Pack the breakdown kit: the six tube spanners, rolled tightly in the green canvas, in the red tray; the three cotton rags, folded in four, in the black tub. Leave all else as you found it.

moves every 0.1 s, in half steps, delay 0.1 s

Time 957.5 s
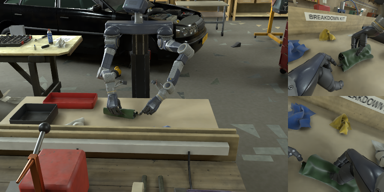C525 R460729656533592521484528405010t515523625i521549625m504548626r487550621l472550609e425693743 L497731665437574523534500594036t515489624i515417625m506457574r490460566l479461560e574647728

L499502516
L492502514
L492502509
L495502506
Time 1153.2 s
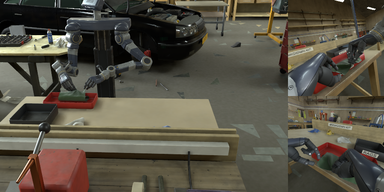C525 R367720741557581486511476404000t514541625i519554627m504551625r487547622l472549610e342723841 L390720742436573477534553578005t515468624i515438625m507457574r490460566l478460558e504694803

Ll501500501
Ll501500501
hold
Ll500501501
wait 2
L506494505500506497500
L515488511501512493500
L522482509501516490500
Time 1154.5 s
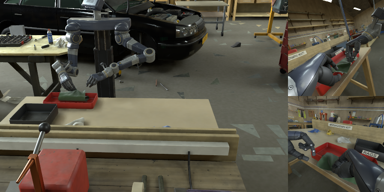C525 R367720741557581486511476404000t514541625i519554627m504551625r487547622l472549610e342723841 L396716743442580488558551564005t515468624i515438625m507457574r490460566l478461560e511670792

L509488487487530488500
L509488487488530486500
L509488484487528488500
L508488483487528488500
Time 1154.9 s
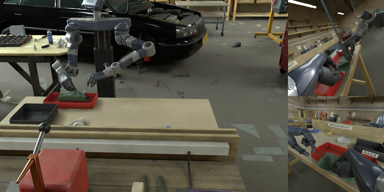C525 R367720741557581486511476404000t514541625i519554627m504551625r487547622l472549610e342723841 L398714740447584492573550547005t515468624i515438625m507457574r490460566l478461560e510656786

L508490483487530488500
L506490484487530488500
L505492483488528489500
L505494483488528489500
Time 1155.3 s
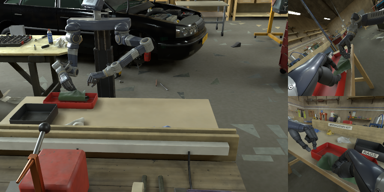C525 R367720741557581486511476404000t514541625i519554627m504551625r487547622l472549610e342723841 L400712735453588495585546524005t515468624i515438625m507457574r490460566l478461560e505648781

L504496481487530488500
L502498483486530492500
L502500483486530498500
L501502482486530501500
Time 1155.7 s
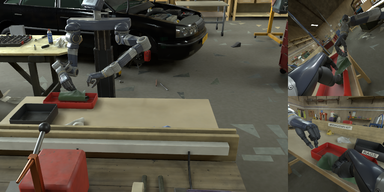C525 R367720741557581486511476404000t514541625i519554627m504551625r487547622l472549610e342723841 L401712731457590496590543500005t515468624i515438625m507457574r490460566l478461560e499647777

L501504482485530502500
L498506482485530502500
L496506480485530502500
L496506480486530501500
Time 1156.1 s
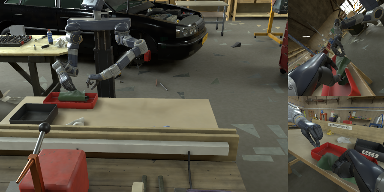C525 R367720741557581486511476404000t514541625i519554627m504551625r487547622l472549610e342723841 L400713726455589495587543474005t515468624i515438625m507457574r490460566l478461560e492651772

L496508483486530501500
L496508483486528501500
L498506485486524501500
L497504489489518500500
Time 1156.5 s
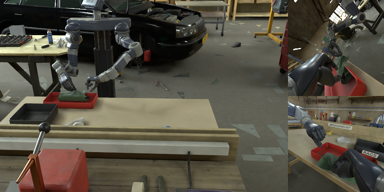C525 R367720741557581486511476404000t514541625i519554627m504551625r487547622l472549610e342723841 L400715722453588496578539452005t515468624i515438625m507457574r490460566l478461560e483655768

L498502493494512500500
L499500499497506500500
hold
hold
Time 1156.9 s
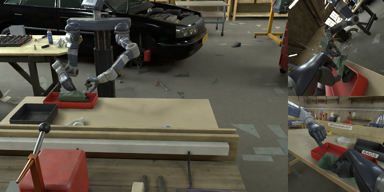C525 R367720741557581486511476404000t514541625i519554627m504551625r487547622l472549610e342723841 L399715721453588496575538446005t515468624i515438625m507457574r490460566l478461560e480656767

L501498501500500500500
hold
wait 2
R502498504
R505500507
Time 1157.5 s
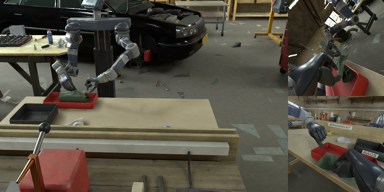C525 R367720741557581486511476404000t514541625i519554627m504551625r487547622l472549610e342723841 L399715721453588496575538446005t515468624i515438625m507457574r490460566l478461560e479656767

R505500507
R506500505
R506500505
R506500505
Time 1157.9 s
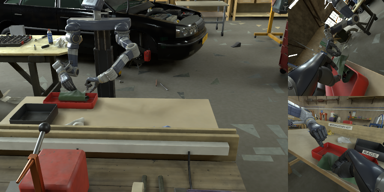C525 R368720742557581486511476404000t514541625i519554627m504551625r487547622l472549610e343723842 L399715721453588496575538446005t515468624i515438625m507457574r490460566l478461560e479656767

R503500506500502500500
R503500506
R503500506
R504498504
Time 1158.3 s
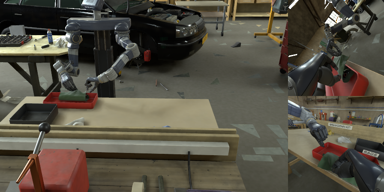C525 R369721743557581486510476404000t514541625i519554627m504551625r487547622l472549610e344723843 L399715721453588496575538446005t515468624i515438625m507457574r490460566l478461560e479656767

hold
hold
R500500503
hold
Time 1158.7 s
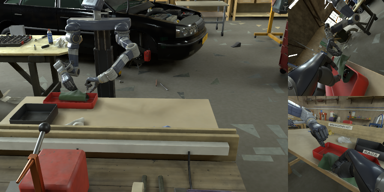C525 R369721743557581486511476404000t514541625i519554627m504551625r487547622l472549610e344723843 L399715721453588496575538446005t515468624i515438625m507457574r490460566l478461560e479656767

hold
R500498503
hold
hold
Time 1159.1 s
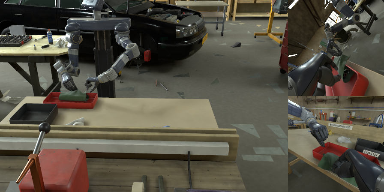C525 R369721743557581486510476404000t514541625i519554627m504551625r487547622l472549610e344723843 L399715721453588496575538446005t515468624i515438625m507457574r490460566l478461560e479656767

hold
hold
L499498504501498499500t500509500i500491500
L497494506501496499500t500517500i500483500
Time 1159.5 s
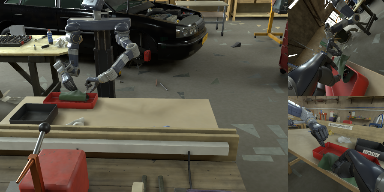C525 R369721743557581486510476404000t514541625i519554627m504551625r487547622l472549610e344723843 L399715721453588496576538446005t515468624i515438625m507457574r490460566l478461560e479656767

L497492506501494499500t500524500i500476500
L496490507501492496500t500520500i500481500
L496490507501492496500
L496490507503492497500
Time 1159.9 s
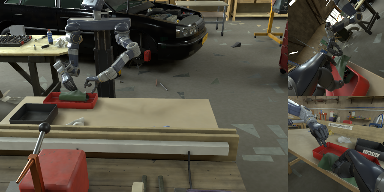C525 R369721743557581486511476404000t514541625i519554627m504551625r487547622l472549610e344723843 L399714722455589495579537451043t515493625i515413625m507457574r490460566l478461560e482653768

L496490507504492496500
L496490507503492497500
L496490507503492497500
L496492507503492497500
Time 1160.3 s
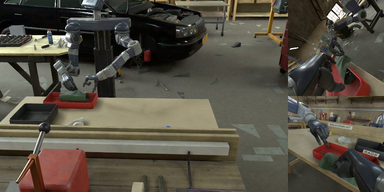C525 R369721743557581486511476404000t514541625i519554627m504551625r487547622l472549610e344723843 L398712723458591494583536457047t515496625i515411625m507457574r490460566l478461560e484650768

L496492507503494497500
L496492507503494497500
L497492506
L499494504501498499500
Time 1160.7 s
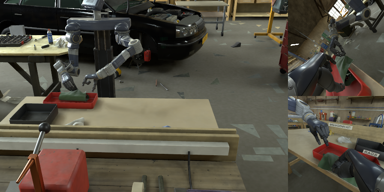C525 R369721743557581486511476404000t514541625i519554626m504551625r487547622l472549610e344723843 L397711724460592494586535462047t515496625i515411625m507457574r490460566l478461560e485648769

L500496503
hold
hold
hold
hold
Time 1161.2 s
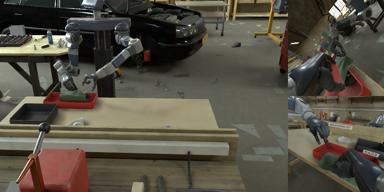C525 R369721743557581486511476404000t514541625i519554626m504551625r487547622l472549610e344723843 L397710724461592495586534462047t515496625i515411625m507457574r490460566l478461560e485648769

hold
hold
hold
hold
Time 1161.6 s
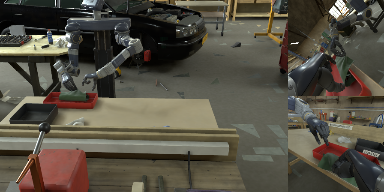C525 R369721743557581486511476404000t514541625i519554626m504551625r487547622l472549610e344723843 L397710724461592495586534462047t515496625i515411625m507457574r490460566l478461560e485648769

L496504502500496500500
L492508500501494499500
L487512502503494497500
L485514502504492498500
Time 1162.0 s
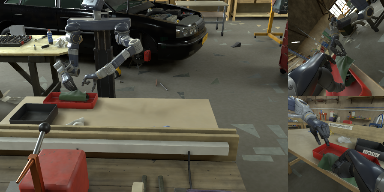C525 R369721743557581486511476404000t514541625i519554626m504551625r487547622l472549610e344723843 L396712724462592494587534465047t515496625i515411625m507457574r490460566l478461560e484648768

L485514502504492498500
L486514501504490498500
L486516501504490498500
L486516501503492500500
